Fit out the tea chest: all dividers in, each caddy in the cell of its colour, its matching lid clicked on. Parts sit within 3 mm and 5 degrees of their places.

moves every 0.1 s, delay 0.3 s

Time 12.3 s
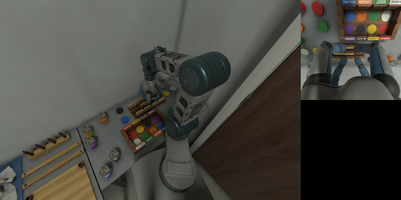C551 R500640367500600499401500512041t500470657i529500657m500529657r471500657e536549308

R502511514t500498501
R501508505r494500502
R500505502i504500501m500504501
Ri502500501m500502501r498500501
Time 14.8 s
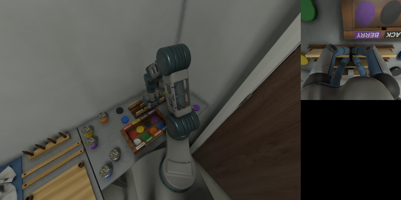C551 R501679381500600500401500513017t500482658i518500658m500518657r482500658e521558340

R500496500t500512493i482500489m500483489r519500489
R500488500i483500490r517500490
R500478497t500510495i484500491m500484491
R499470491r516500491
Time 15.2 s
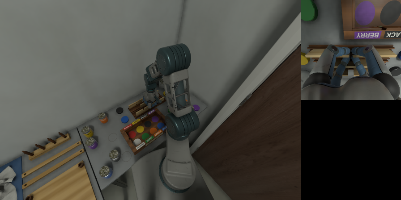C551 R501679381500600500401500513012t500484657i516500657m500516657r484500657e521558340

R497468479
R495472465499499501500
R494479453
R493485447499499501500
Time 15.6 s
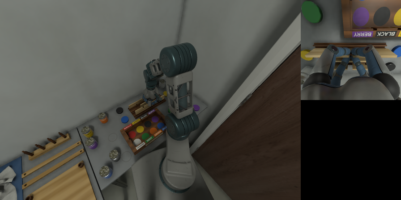C551 R501669379500600500401500513011t500485656i515500656m500515656r485500656e524554334

R492490445498499501500e523495463
R492492444e530498471
R493495447498500501500e531500478
R493499451498499502500e528500488
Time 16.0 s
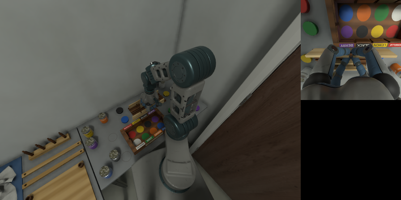C551 R499660359498600500401499512011t500485656i515500656m500515656r485500656e530549317

R494505462e519500498
R497510475e506499505
R498511487e498500506
R499508495
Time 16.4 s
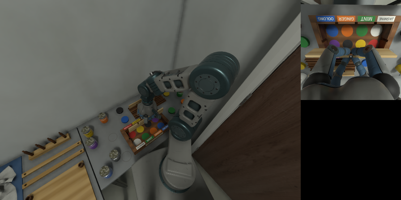C551 R496659338497600499401497511011t500485656i515500656m500515656r485500656e543549307

R500505499
hold
hold
hold
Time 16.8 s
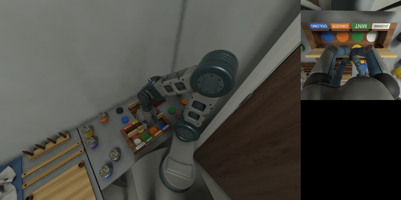C551 R496663333497600498401497511011t500485656i515500656m500515656r485500656e544549309

R500500500
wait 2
R499501500
R499502501501500500500
R500505501
R501507500e498502505
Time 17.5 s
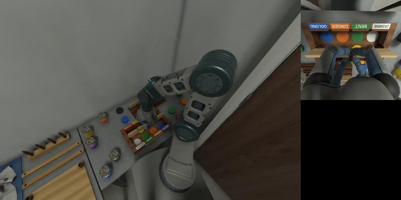C551 R496663333497600497401497511011t500485656i515500656m500515656r485500656e543549309

R501506500e499502505
R502504500e499502502
R500504500501500498500e496502502
R498506500502500497500
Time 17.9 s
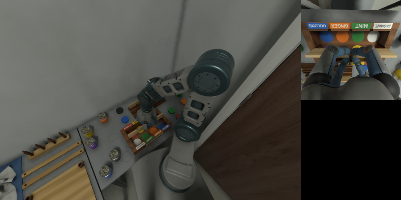C551 R496665334497600498401497511011t500485656i515500656m500515656r485500656e542549310

R500505499502500498500
R499503499501500499500
hold
hold
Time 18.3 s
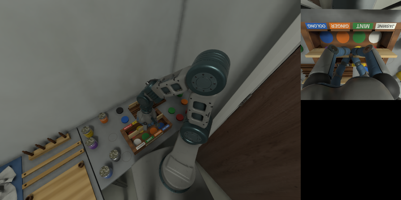C551 R496668334499600500401499511011t500485656i515500656m500515656r485500656e540550311

hold
R500506500
R500513500
R500518500
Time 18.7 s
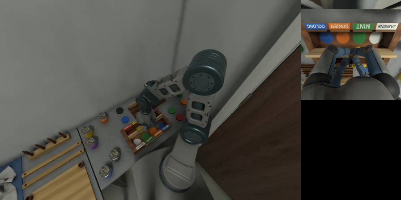C551 R495668333500600501401500511011t500485656i515500656m500515656r485500656e539550312

R500518500
R500515500
R500510500
R500505500
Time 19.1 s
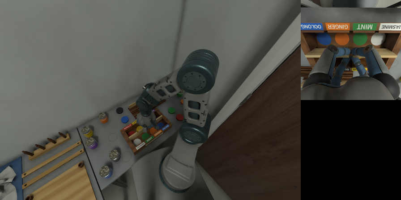C551 R495674333500600500401500511011t500485656i515500656m500515656r485500656e535551313

Rt500507497i488500494m500488494r512500494
Rt500502499i496500498m500496498r504500498
Rt500499500i501500500m500501500r499500500
Rt500497500i503500500m500503500r497500500
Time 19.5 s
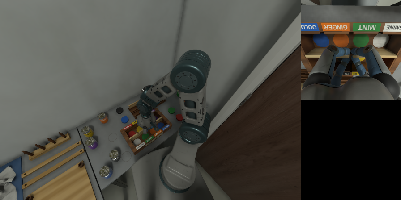C551 R495678333500600501401500511011t500485656i515500656m500515656r485500657e531552316

Rt500496500i504500500m500504500r496500500
hold
Rt500498500
Ri502500500m500502500r498500500
Rt500498500i502500500m500502500r498500500
Ri502500500m500502500r498500500
R500499500t500498501
Ri501500501m500501501r498500501
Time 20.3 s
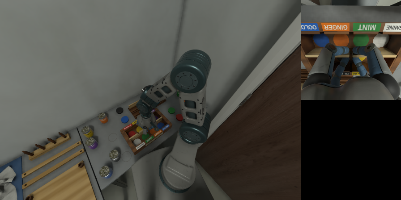C551 R495678333500600501401500511023t500479657i521500657m500521657r479500657e531552316

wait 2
Ri501500500m500501500
hold
R500496500
R500488501500501500500
R500480505500505500500e519497492
R499474511500510500500e521499491
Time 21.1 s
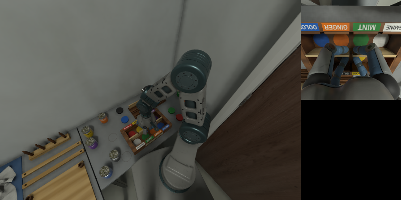C551 R495678333500600501401500511027t500477658i523500658m500523658r477500658e531552315

R498475517500515500500t500499500i501500500m500501500r499500500e516499495
R497481520500517500500e507499501
R497488521500519500500t500497500i503500500m500503500r497500500e500501505
R497492522500519500500i502500500m500502500
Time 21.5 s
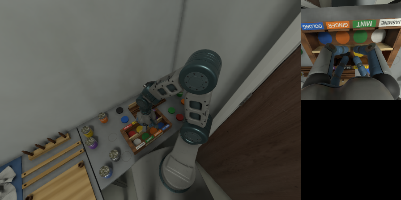C551 R495669336500600501402500518027t500477658i523500658m500523658r477500658e538550313

R496494523500519500500t500496500i503500500m500503500r496500500
R497496522500519500500
R497498522500519500500t500497500i504500500m500504500r497500500
R497499522500519500500t500498500i503500500m500503500
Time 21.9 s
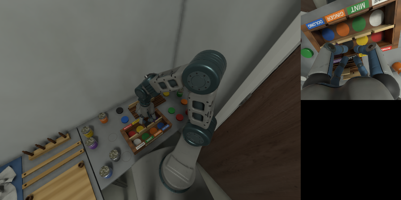C551 R494664344500600501410500543031t500475658i525500658m500525658r475500658e539551314

R497500522501519500500
R498500522501519500500
R497500522500519500500
R497500522500519500500
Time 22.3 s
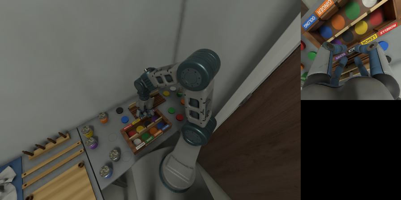C551 R492663353500600500425500566038t500471658i529500658m500529658r472500658e536552318

R497500522500519500500
R497500521501520500500
R497501521501519500500
R497500522500519500500
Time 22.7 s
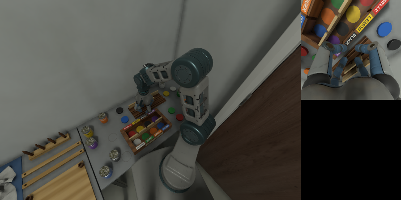C551 R491663363500600500446500584039t500471658i529500658m500529658r471500658e533554323

R498500522500519500500
R497500522500519500500
R497501522501519500500
R497502522501519501500e496509513
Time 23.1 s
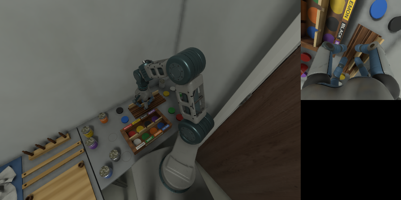C551 R489663372501600500472500596039t500471658i529500658m500529658r471500658e529556329

R498504519501517501500
R499508514500513500500
R499509510500508500500
R499508505
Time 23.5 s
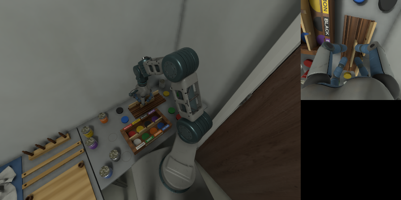C551 R488663381500600500500500600039t500471658i529500658m500529658r471500658e527559334

R500504501
hold
hold
hold
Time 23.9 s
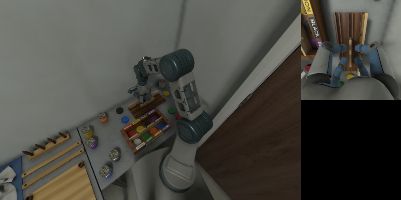C551 R487667385500600500513500599039t500471658i529500658m500529658r471500658e525562338

hold
R500505499
R501511499t500501499i499500499m500499499r502500499
R501517499t500504499i494500498m500494498r507500498
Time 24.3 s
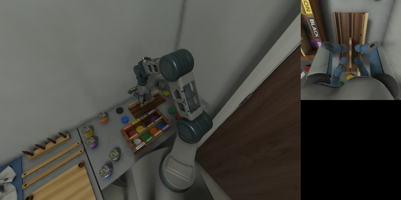C551 R487667385500600500513500599039t500471658i529500658m500529658r471500658e524562338

R500520500t500505500i495500500m500495500r505500500
R500518500
R500514500t500504501i497500501m500497501r503500501
R500508500t500505500i496500500m500496500r505500500
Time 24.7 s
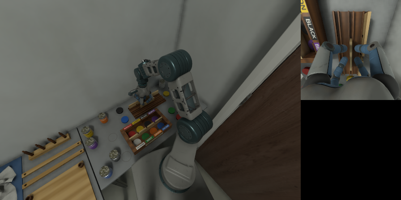C551 R487672385500600500513500599035t500473657i527500657m500527657r474500657e523563339

R500504500t500505500i495500500m500495500r505500500
Rt500506500i495500500m500495500r506500500
Rt500505500i496500500m500495500r505500500
R500500500t500505500i495500500m500495500r505500500
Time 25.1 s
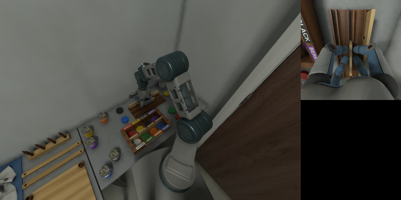C551 R487677385500600500513500599025t500479658i523500657m500523657r479500658e521566341

Ri495500500m500495500r506500500
Rt500503498i496500498m500496498r505500497
Rt500507496i489500494m500489494r511500494
Rt500512493i483500490m500483490r517500489
R500496500i483500490m500483490r517500490
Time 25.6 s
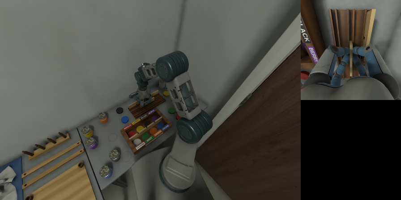C551 R487677385500600500513500599015t500484658i518500658m500518658r484500659e521566342

R500488500i484500491
R501480498500498500500t500510495
R503474494500494500500
R506475488499490500500
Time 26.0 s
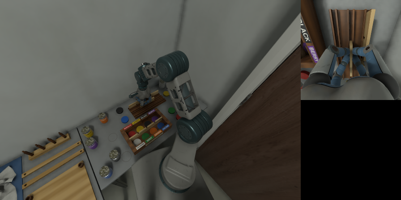C551 R487676385500600500513500599011t500486656i516500656m500516657r486500657e522566341

R508481484499486500500
R509488482499483500500
R510491481499481500500
R510493481498481500500
